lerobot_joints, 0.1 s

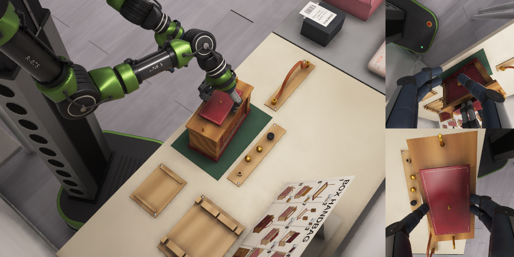R joints -44 7 83 -36 -73 -112, 455 53 948, -1 1 -100, -94 33 1, 74, tips 0 -47 145, 12 44 146, -12 44 146. L joints -23 -41 119 -38 -40 -107, 295 162 954, 21 -20 -96, 91 40 12, 28, tips 0 23 145, 12 -22 146, -12 -22 146. Torso joints 835. Base. Camera 587 -662 2039, -15 48 -86, 97 23 -4
{"right_j1.pos": -43.7, "right_j2.pos": 7.2, "right_j3.pos": 82.9, "right_j4.pos": -36.1, "right_j5.pos": -72.9, "right_j6.pos": -111.5, "right_grip.pos": 59, "right_thumb_x.pos": 0.0, "right_thumb_y.pos": -47.2, "right_thumb_z.pos": 145.2, "right_index_x.pos": 11.5, "right_index_y.pos": 44.1, "right_index_z.pos": 146.5, "right_middle_x.pos": -11.5, "right_middle_y.pos": 44.3, "right_middle_z.pos": 146.3, "left_j1.pos": -23.4, "left_j2.pos": -40.7, "left_j3.pos": 118.7, "left_j4.pos": -37.9, "left_j5.pos": -40.0, "left_j6.pos": -106.8, "left_grip.pos": 22, "left_thumb_x.pos": 0.0, "left_thumb_y.pos": 23.1, "left_thumb_z.pos": 144.9, "left_index_x.pos": 11.5, "left_index_y.pos": -21.9, "left_index_z.pos": 146.3, "left_middle_x.pos": -11.5, "left_middle_y.pos": -22.0, "left_middle_z.pos": 146.5, "t1.pos": 835.0, "forward.pos": 0.0, "left.pos": 0.0, "turn_left.pos": 0.0}

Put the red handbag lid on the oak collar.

{"right_j1.pos": -43.8, "right_j2.pos": 7.1, "right_j3.pos": 82.0, "right_j4.pos": -36.3, "right_j5.pos": -72.2, "right_j6.pos": -110.9, "right_grip.pos": 47, "right_thumb_x.pos": 0.0, "right_thumb_y.pos": -37.2, "right_thumb_z.pos": 145.2, "right_index_x.pos": 11.5, "right_index_y.pos": 35.1, "right_index_z.pos": 146.5, "right_middle_x.pos": -11.5, "right_middle_y.pos": 36.4, "right_middle_z.pos": 146.3, "left_j1.pos": -23.4, "left_j2.pos": -40.7, "left_j3.pos": 118.6, "left_j4.pos": -37.9, "left_j5.pos": -40.0, "left_j6.pos": -106.8, "left_grip.pos": 22, "left_thumb_x.pos": 0.0, "left_thumb_y.pos": 22.3, "left_thumb_z.pos": 144.8, "left_index_x.pos": 11.5, "left_index_y.pos": -21.6, "left_index_z.pos": 146.2, "left_middle_x.pos": -11.5, "left_middle_y.pos": -22.3, "left_middle_z.pos": 146.4, "t1.pos": 835.0, "forward.pos": 0.0, "left.pos": 0.0, "turn_left.pos": 0.0}
